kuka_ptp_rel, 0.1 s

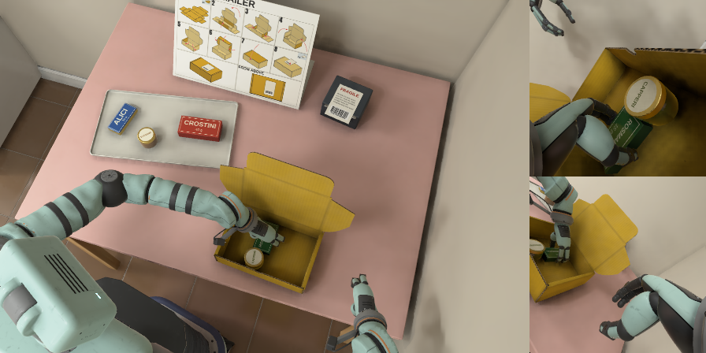R joints 8 55 39 114 112 -105 18, 427 -451 963, 15 7 -99, 90 40 16, 35, tips 13 16 104, 17 63 105, 3 63 105. L joints 79 9 -69 71 78 -58 8, 486 -183 796, 13 2 -99, -15 99 0, 44, tips 13 -11 104, 18 -67 105, 3 -67 106. Torso joints 196. Base. Camera 186 -351 2080, 33 19 -93, 49 -87 0

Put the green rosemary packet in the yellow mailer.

R: GRIP(35.0)
L: GRIP(41.4)
L: SET_thumb({thumb_x 0.0, thumb_y 12.1, thumb_z 2.0})
L: SET_index({index_x 0.0, index_y -6.1, index_z 1.0})
L: SET_middle({middle_x 0.0, middle_y -5.0, middle_z 1.0})
